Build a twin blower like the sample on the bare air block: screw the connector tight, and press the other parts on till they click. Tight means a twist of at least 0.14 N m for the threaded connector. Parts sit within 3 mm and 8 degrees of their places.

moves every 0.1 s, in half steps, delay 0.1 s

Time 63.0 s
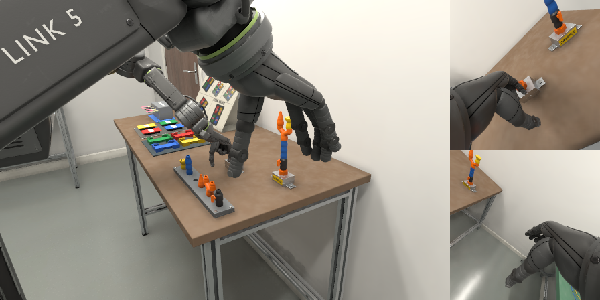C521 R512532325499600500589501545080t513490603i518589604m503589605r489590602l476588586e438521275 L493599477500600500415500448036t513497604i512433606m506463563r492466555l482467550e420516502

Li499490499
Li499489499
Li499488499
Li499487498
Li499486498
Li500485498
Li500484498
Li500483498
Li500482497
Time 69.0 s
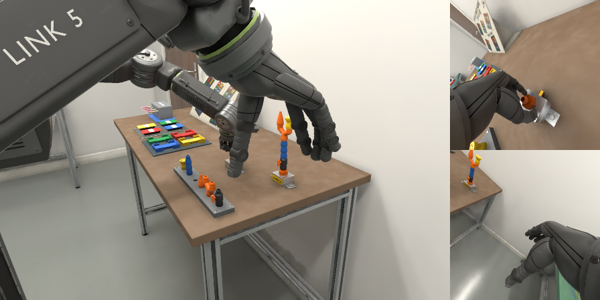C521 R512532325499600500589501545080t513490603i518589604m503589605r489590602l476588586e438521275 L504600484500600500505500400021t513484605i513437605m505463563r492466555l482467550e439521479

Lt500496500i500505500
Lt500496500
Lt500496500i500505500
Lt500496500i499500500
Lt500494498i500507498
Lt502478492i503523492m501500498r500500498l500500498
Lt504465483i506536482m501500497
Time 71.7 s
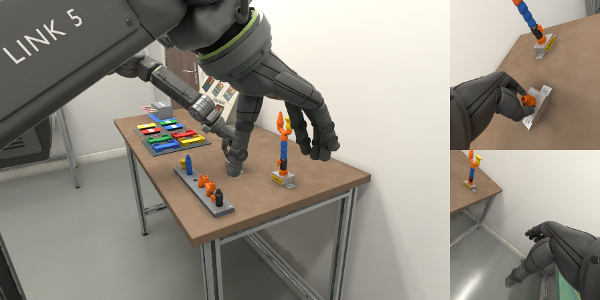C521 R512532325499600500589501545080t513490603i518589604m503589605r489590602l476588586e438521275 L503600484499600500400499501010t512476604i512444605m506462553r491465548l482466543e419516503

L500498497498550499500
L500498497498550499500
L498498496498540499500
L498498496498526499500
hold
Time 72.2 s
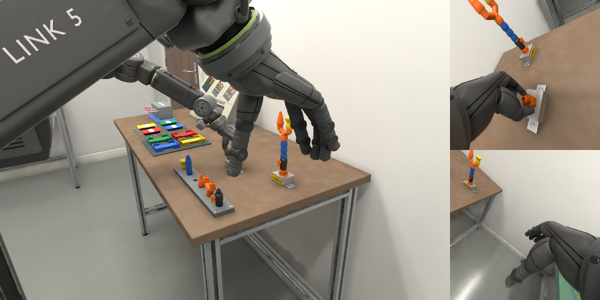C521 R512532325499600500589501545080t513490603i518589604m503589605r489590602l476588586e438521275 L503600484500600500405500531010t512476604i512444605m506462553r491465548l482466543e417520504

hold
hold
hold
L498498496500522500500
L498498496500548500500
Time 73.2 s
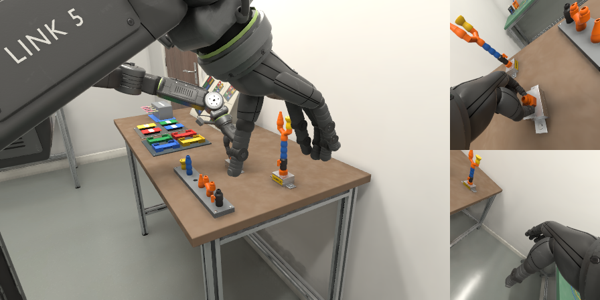C521 R513532325499600500589501545080t513490603i518589604m503589605r489590602l476588586e438521275 L504600485500600500428500570010t512476604i512444605m506462553r491465548l482466543e418531501

L495498494500518500500
L495498494500516500500
L496498495499518502500
L495498494499518502500
L495498494499518502500
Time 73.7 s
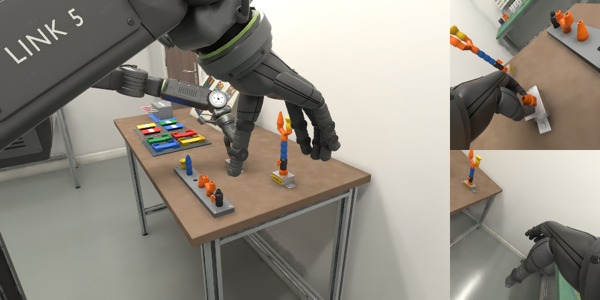C521 R512532325499600500589501545080t513490603i518589604m503589605r489590602l476588586e438521275 L504600485500600500439501579010t514475604i512444605m506462553r491465548l482466543e421533498

L495498494500516500500
L495498494500516500500
L495498494499518502500
L495498494499518502500
L493498495499518502500
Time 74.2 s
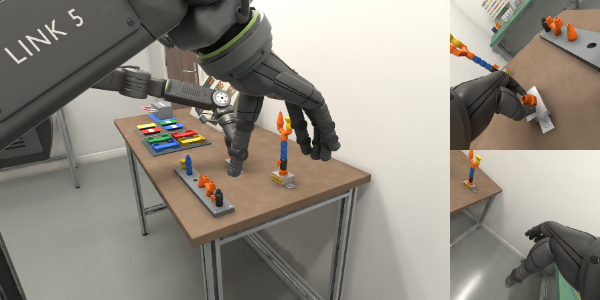C521 R512532325499600500589501545080t513490603i518589604m503589605r489590602l476588586e438522275 L504600485501600500448501586010t515476604i512444605m506462553r491465548l482466543e424534494

L493498493499516502500
L492498494500516503500
L492498494502518501500t502462478i508538478r500499499l500499500
L492498494502518501500
L492498494499518502500
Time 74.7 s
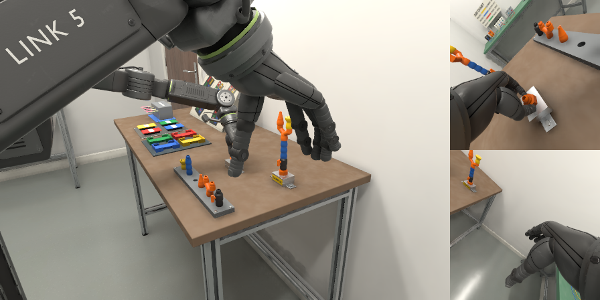C521 R513532325499600500589501545080t513490603i518589604m503589605r489590602l476588586e438522275 L504600485501600500459500591010t516475604i512444605m506462553r491465547l482466543e428534490

L492498494499518502500
L492498494499518502500t500463479r500499500
hold
L490498493
hold
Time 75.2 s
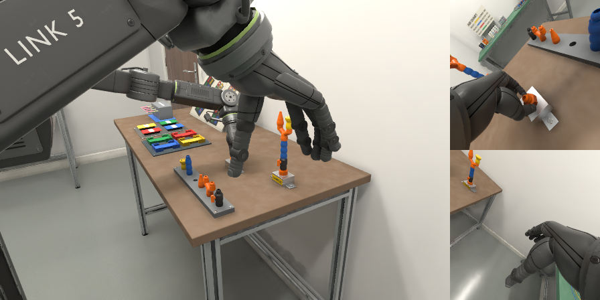C521 R513532325499600500589501545080t513490603i518589604m503589605r489590602l476588586e438522275 L504600485501600499469501595009t516475604i512444605m506462553r492464547l482465543e434534482

hold
hold
hold
L496498499500500500500
hold
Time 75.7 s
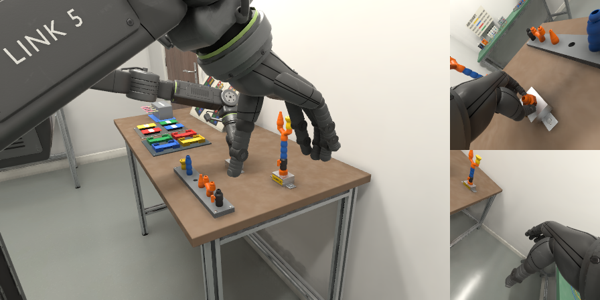C521 R512532325499600500589501545080t513490603i518589604m503589605r489590602l476588586e438521275 L504600485501600500469501595010t515475604i512443605m506462553r492464547l482465543e434534481

L494498498t500463479i508539477
hold
L496498499500500500500
hold
hold
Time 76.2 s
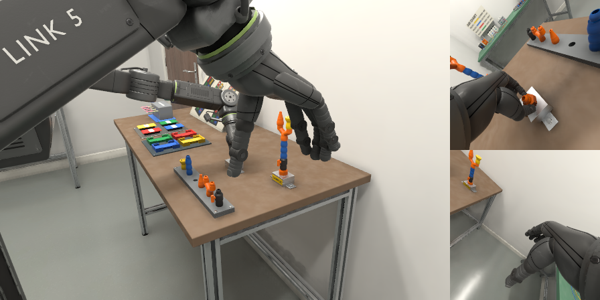C521 R512532325499600500589501545080t513490603i518589604m503589605r489590602l476588586e438521275 L504600485501600500469501595010t515475604i512443605m506462553r492464547l482465543e434534481

L496498499t499463479
hold
Lt498480492i504522492
Lt500501500i500501500
Lt500501500i500499500
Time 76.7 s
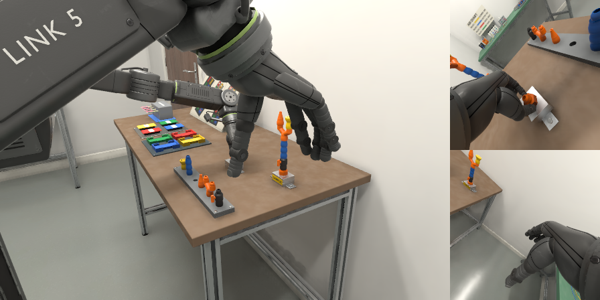C521 R512532325499600500589501545080t513490603i518589604m503589605r489590602l476588586e438521275 L504600485501600500468501595010t516475604i512443605m506462553r492464547l482465543e435534480

Lt499501500i500498500
Lt499501500i500498500
Lt499502500i500498500
Lt498510500i500492500m500501504r500502502l500500501
Lt498508500m500500505r500502503l501502503
Lt498506500i501496500m500500505r500501506l500502504
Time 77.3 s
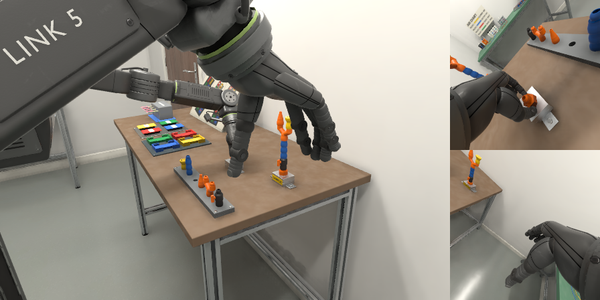C521 R512532325499600500589501545080t513490603i518589604m503589605r489590602l476588586e438521275 L504600485501600500469500595018t515481604i512438605m506463553r492464548l482465543e435534480

Li500501500m500500505r500501505l500501502
Lt499500500m500501504l500500501
Lm500501504r500500502l500500501
Li500501500r500500502
Ll500500501
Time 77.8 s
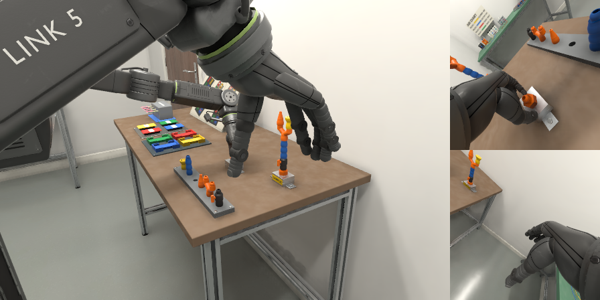C521 R512532325499600500589501545080t513490603i518589604m503589605r489590602l476588586e438521275 L504600485501600500469500595024t513486604i512435605m506464562r492466555l482467548e435534480

Ll501500501
Ll501500501
Ll500500501
Ll500500502
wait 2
L496496499500478503500
L495492497500454503500
L491490496500434500500
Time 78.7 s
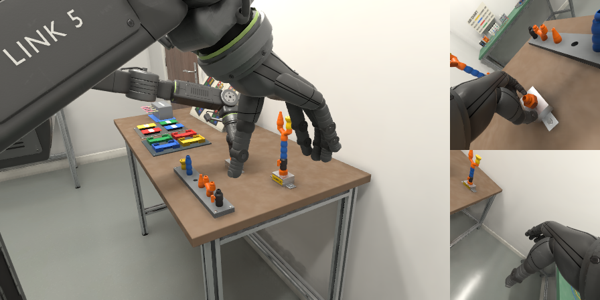C521 R513532325499600500589501545080t513490603i518589604m503589605r489590602l476588586e438521275 L505600485499600501463499593024t513486604i512436605m506464563r492466555l482467550e434534482

L491490496498420499500
L492492497500406497500e430468578
L495496497498400496500e451450558
L495498497498400496500
L495498497497406498500e490434520
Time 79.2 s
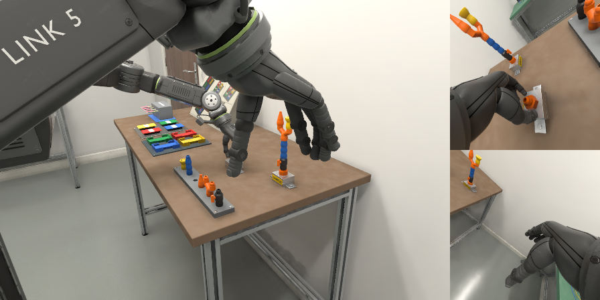C521 R512532325499600500589501545080t513490603i518589604m503589605r489590602l476588586e438522275 L504599484499600502415498552024t513486604i512436605m506464563r492466555l482467550e417529502

L495498497497412498500e496464509
L497498498497424498500e495500504
L498502499498450496500
L500504500
L499504502
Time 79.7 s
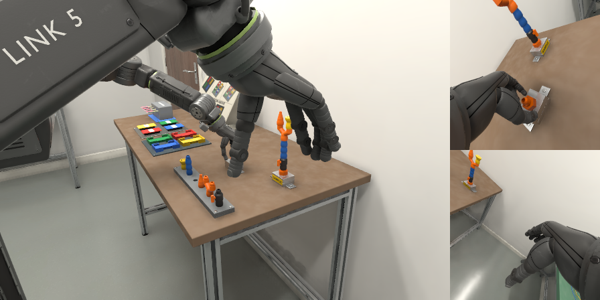C521 R512532325499600500589501545080t513490603i518589604m503589605r489590602l476588586e438521275 L503599484500600500400500500024t513486604i512436605m506464563r492466555l482467550e415523505

L499502502
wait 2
Lt499499500i500501500
Lt499495500i500505500
hold
Lt500496500i500505500
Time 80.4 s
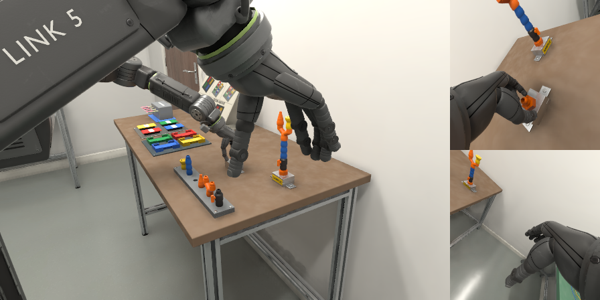C521 R512532325499600500589501545080t513490603i518589604m503589605r489590602l476588586e438521275 L504600484500600500400500499020t512484604i512438605m506464563r492466555l482467550e415524505

Lt500496500i500505500
Lt500496500i500505500
Li500505500
Lt501497499i501505499
Lt502480494i504520493m500500498r500500498l500500498
Lt504466485i507533483m500500497
Lt505461479i507538477r500500497l501500498
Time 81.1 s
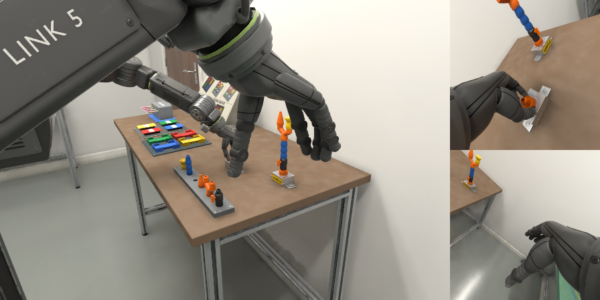C521 R512532325499600500589501545080t513490603i518589604m503589605r489590602l476588586e438521275 L504600484500600500400500499011t513478604i514445605m506464561r492466554l482467549e415524505

Lt504466484i506533482m500500497l501499498
Lt502473489i504527488m500500497r500500498
Lt501482494i503519493r500500498l500500498
Lm500500497r500500498l500500498
L497498500500512500500t502478492i503523491r500500498
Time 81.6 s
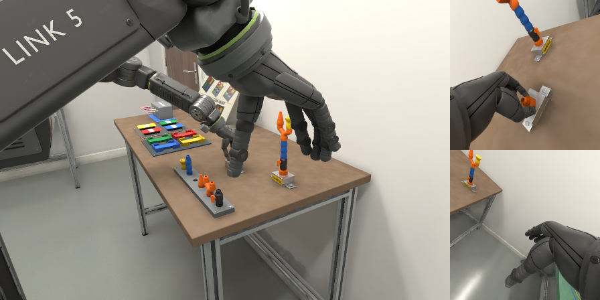C521 R512532325499600500589501545080t513490603i518589604m503589605r489590602l476588586e438521275 L504600484500600500400500499011t513477604i514445605m506464557r492466551l482466546e415524505

L496500499500524500500t502477492i503524491m500500497r500500498l500500498
L496498499500536500500i498523491r500500498
L499498502500538500500t503474490i495523489m500499498r500499498l500499498
L500498507500536500500t506470487i501528485
L500498507500530497500t504468484i497527483
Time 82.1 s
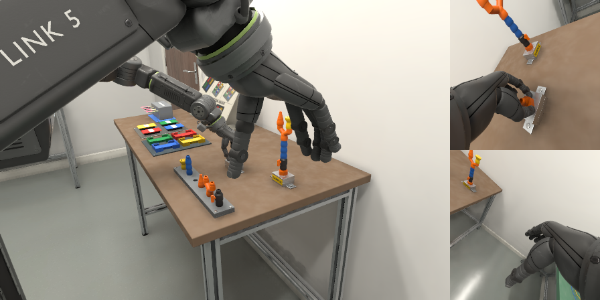C521 R512532325499600500589500545080t513490603i518589604m503589605r489590602l476588586e438521275 L503600483499600500402499519007t513476604i520450605m506463553r492466548l482466544e415524505

L502498511501526498500t505465481i502531479r500499499
L502498514501522498500t505464480i505532479
L502498514500522500500t504465480
L502498514501522498500t503465480r499499499
L502496514501516498500
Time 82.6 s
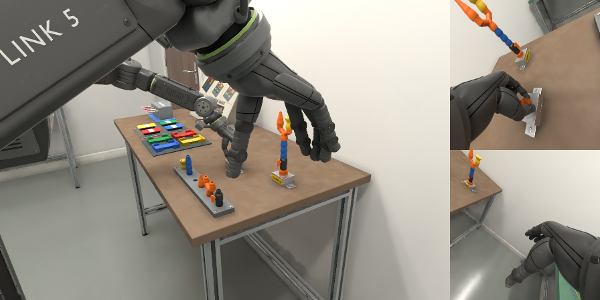C521 R512532324499600500589500545080t513490603i518589604m503589605r489590602l476588586e438521275 L503600482499600499407500538004t516474603i515450604m506463553r492465547l482465543e415527504

hold
hold
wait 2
L498500503500500500500
hold
hold
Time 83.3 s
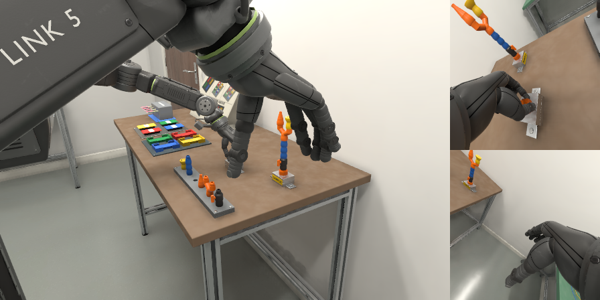C521 R512532325499600500589501545080t513490603i518589604m503589605r489590602l476588586e438521275 L503600482500600500410500543003t517472603i514451604m506463553r491464547l482465543e415529504

Lt500472483i507532478
Lt499480488i507530480
hold
Lt498482489i506528482r500500501
Lt496496498i503514493m500500502r500501502l500500501
Lt493518505i499492501m500501506r500501505l501501504
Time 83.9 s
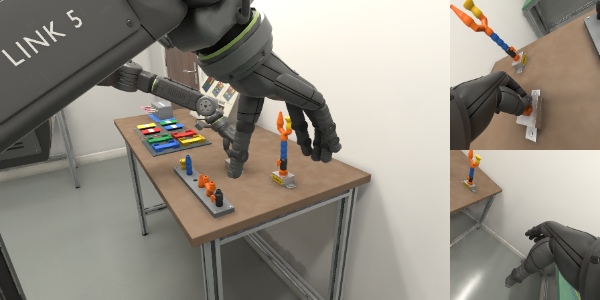C521 R512532325499600500589501545080t513490603i518589604m503589605r489590602l476588586e438521275 L504600481500600499410500544000t520457599i514456603m506463553r491464547l482465543e415529504

Lt493528506i499480502m499501508r500501507l501502506
Lt493528506i499479502r500501506
Lt490530504i499483501m500500504l500501503
Lt493517500i500494500
Lt498503500i499498500r500500501l500500501
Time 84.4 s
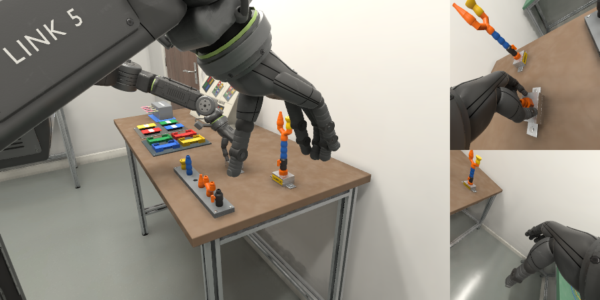C521 R512532325499600500589501545080t513490603i518589604m503589605r489590602l476588586e438521275 L503600483500600500410500543022t514485605i513436605m505464561r491466555l482467549e415529504

L500500497t501497500
hold
Lt501497500
hold
Lt501494500i501506500m500500499r500500499
Lt501488498i502512498m500500497r500500497l500500498
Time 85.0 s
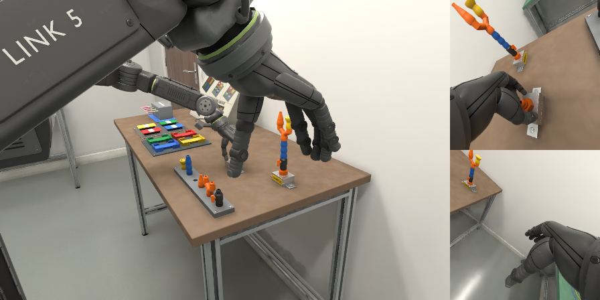C521 R512532325499600500589501545080t513490603i518589604m503589605r489590602l476588586e438521275 L503600482500600500410500543025t512487604i512434605m506464562r491466555l482467550e415528504

Lt501486498i502515498l501500498
Lt500503500i500497500m500500501r500500501l500500501
Lt500508501r500500502l500500501
Lt500509501i499490501
L497500500500498500500t499507501i499493501
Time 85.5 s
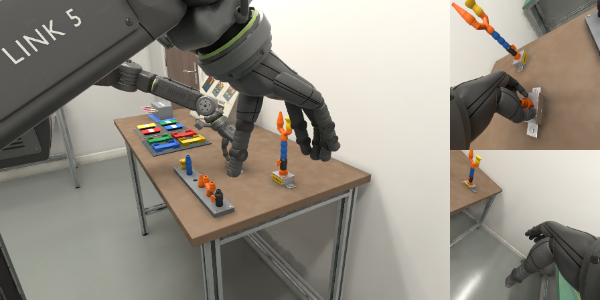C521 R512532325499600500589501545080t513490603i518589604m503589605r489590602l476588586e438521275 L503600482500600500410500543018t513482604i513440605m506464561r491466555l482468550e415528504

L499498509500482500500
L501496516501462498500t500499500
L502496518500446500500
L500496514500440500500
L500496507498454499500i500501500
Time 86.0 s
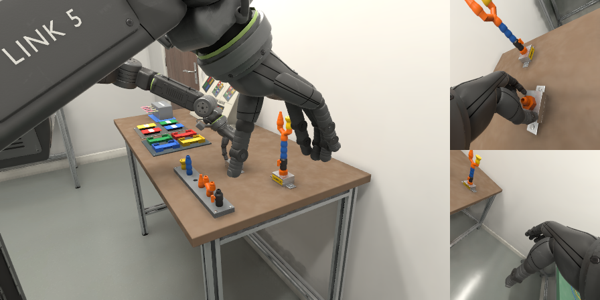C521 R512532325499600500589501545080t513490603i518589604m503589605r489590602l476588586e438521275 L504600484500600500404500527026t513487605i512433606m506464562r491466555l482467550e415525505

L499496502500472497500i500502500
hold
Li500502500
L497500500500500500500
hold
